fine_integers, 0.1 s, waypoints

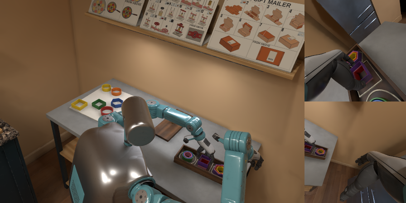R 436 -363 390, 0 0 -100, 100 0 0, 96, tips 15 -12 123, 21 106 124, 4 106 125. L 578 -35 59, 1 0 -100, -54 84 0, 35, tips 15 -12 124, 15 -80 125, 7 -45 63. Base. Camera -190 -759 1110, 40 72 -56, 89 -45 6
43596,-36269,38954,-22200,-22195,32,9600,1503,-1201,12308,2121,10562,12426,404,10632,12533,57823,-3474,5936,-8769,30103,-38,3522,1546,-1218,12424,1526,-7995,12546,657,-4486,6256,0,0,0

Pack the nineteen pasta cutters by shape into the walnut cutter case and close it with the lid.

43599,-36267,38954,-22211,-22222,9,9600,1500,-1198,12309,2123,10560,12426,403,10630,12534,57823,-3482,5168,-8828,30160,141,2064,1532,-2287,12341,1611,-6863,12445,657,-4436,6322,2,-28,-6
